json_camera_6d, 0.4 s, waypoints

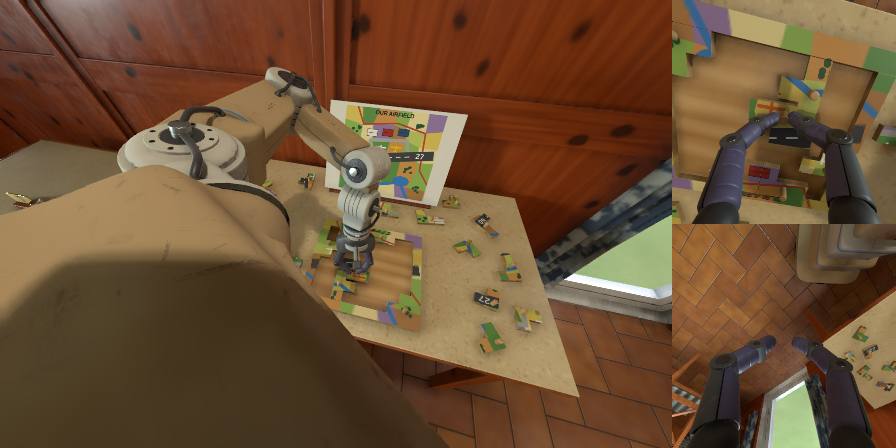R 434 353 94, 0 62 78, -51 -67 54, 18, tips 0 -17 146, 0 17 147. L 47 125 620, 0 73 69, -100 1 0, 7, tips 0 12 146, 0 -11 146. Base. Head 59 51. Camera 613, 0 -62 -78
{"right": {"position": [0.434, 0.353, 0.094], "rotation": [-0.861, 0.398, -0.317, -0.509, -0.673, 0.537], "gripper": 0.018, "thumb": [0.000, -0.017, 0.146], "index": [0.000, 0.017, 0.147]}, "left": {"position": [0.047, 0.125, 0.620], "rotation": [0.007, 0.687, -0.727, -1.000, 0.007, -0.003], "gripper": 0.007, "thumb": [0.000, 0.012, 0.146], "index": [0.000, -0.011, 0.146]}, "base": [0.000, 0.000, 0.000], "head": [1.037, 0.895]}

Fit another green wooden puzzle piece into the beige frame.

{"right": {"position": [0.435, 0.353, 0.094], "rotation": [-0.861, 0.398, -0.316, -0.508, -0.673, 0.537], "gripper": 0.018, "thumb": [0.000, -0.018, 0.146], "index": [0.000, 0.017, 0.147]}, "left": {"position": [0.047, 0.132, 0.627], "rotation": [-0.028, 0.699, -0.715, -1.000, -0.021, 0.018], "gripper": 0.000, "thumb": [0.000, 0.002, 0.142], "index": [0.000, 0.003, 0.140]}, "base": [0.000, 0.000, 0.000], "head": [1.037, 0.895]}
